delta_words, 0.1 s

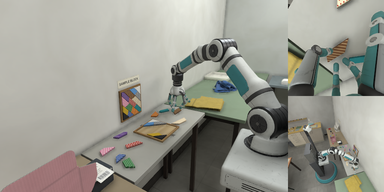R 210 501 1235, 0 100 0, -76 0 65, 38, tips 0 -27 147, 112 -37 129, 16 22 147, -16 22 147, -109 -35 133. Base. Camera 542, -1 32 95, 100 4 0

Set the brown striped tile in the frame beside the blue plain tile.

R left 1 down 10 open 10t500494500i500500500m503504500r497504500l497499497 B500500500
